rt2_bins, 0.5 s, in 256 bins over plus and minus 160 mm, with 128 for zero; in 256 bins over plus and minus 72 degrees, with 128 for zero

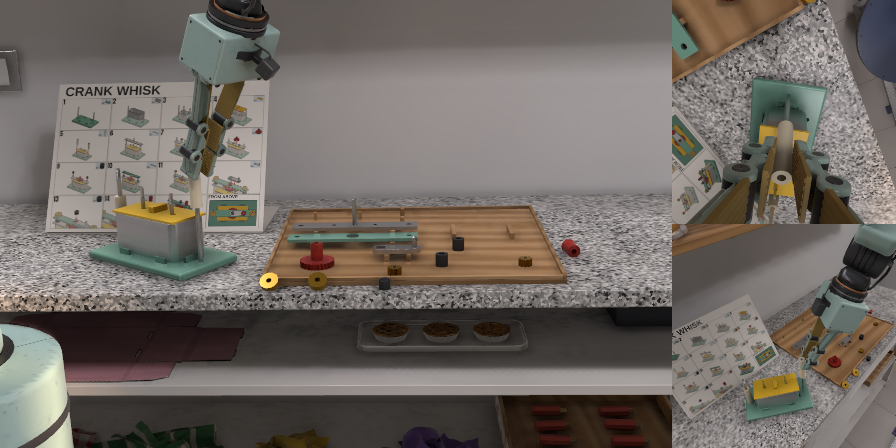R 205 -471 186, 41 11 -91, -27 96 0, 18. Base. Camera -1131 209 492, 79 -55 -27, -58 -81 -3

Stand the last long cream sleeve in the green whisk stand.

0 128 128 92 128 128 128 255 128 128 128
